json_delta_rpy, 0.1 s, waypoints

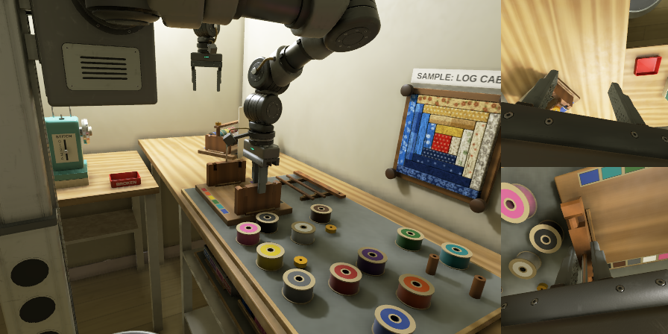R 402 -130 902, 0 0 -100, 7 100 0, 19. L 450 320 1125, 0 0 -100, -92 39 0, 76. Base. Camera -32 -771 1206, 51 80 -31, 85 -52 4

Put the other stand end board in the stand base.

{"right": {"position": {"x": 0.5, "y": 0.5, "z": -0.2}, "rotation": {"roll": -0.4, "pitch": 0.2, "yaw": 0.0}, "grip": 0.37}, "left": {"position": {"x": 0.2, "y": 0.2, "z": -0.2}, "rotation": {"roll": -0.2, "pitch": 0.0, "yaw": -0.4}}}
